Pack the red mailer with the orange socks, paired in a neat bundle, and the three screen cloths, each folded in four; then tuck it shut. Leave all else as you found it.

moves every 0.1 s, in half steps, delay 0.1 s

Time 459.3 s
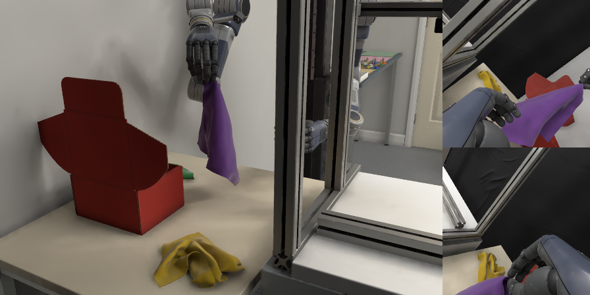C520 R493553525502595469508469405000t515541622i520555625m504556624r488552622l472554609e485577606 L539595543400500509509500600049t514485624i521421625m504421626r488420622l472419610e608575637

hold
hold
hold
hold
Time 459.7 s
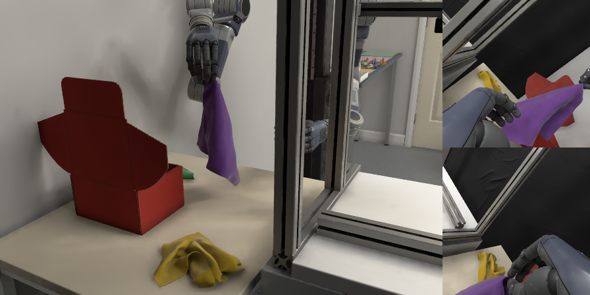C520 R493553525502595469508469405000t515541622i520555625m504556624r488552622l472554609e485577606 L539595543400500509509500600049t514485624i521421625m504421626r488420622l472419610e608575637

hold
hold
hold
hold
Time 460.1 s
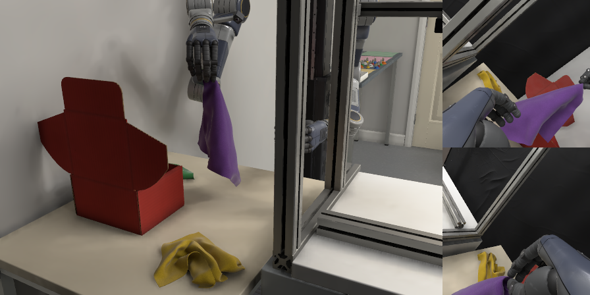C520 R493553525502595469508469405000t515541622i520555625m504556624r488552622l472554609e485577606 L539595543400500509509500600049t514485624i521421625m504421626r488420622l472419610e608575637

hold
hold
L501500502
R501500502e502496503 Le496496497
Re504492511 L501500502e495488496
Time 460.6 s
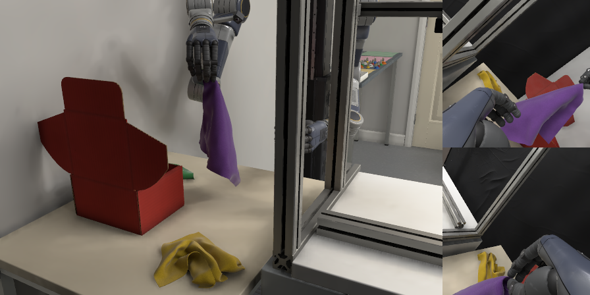C520 R493553525502595469508469405000t515541622i520555625m504556624r488552622l472554609e485577606 L539595543400501509509500600049t514485624i521421625m504421626r488420622l472419610e608575637

Re508488518 Le495482491
R501500502500500500500e512486521 Le494478490
Re514484524 Le491474489
Re514480529 Le493472488
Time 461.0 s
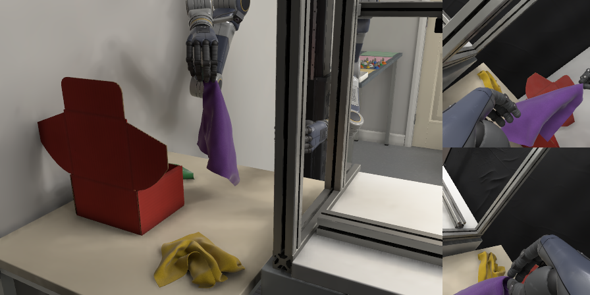C520 R493553524502595469508469405000t515541622i520555625m504556624r488552622l472554609e487575609 L539595543400500509509500600049t514485624i521421625m504421626r488420622l472419610e607571636

Re514478529 Le492472486
Re516478528 Le492472486
Re515478526 Le492474486
R502498503e513480523 Le495476487
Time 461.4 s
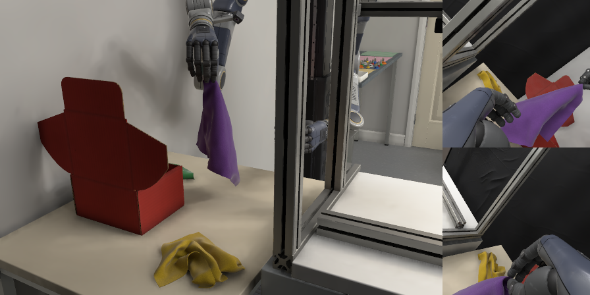C520 R493553524502595469508469405000t515541622i520555625m504556624r488552622l472554609e490571615 L539595543400500509509500600049t514485624i521421625m504421626r488420622l472419610e605565633

Re510482517 L501498502e496480489
R501498502e507486512 Le498484492
Re504490507 L501498502
hold
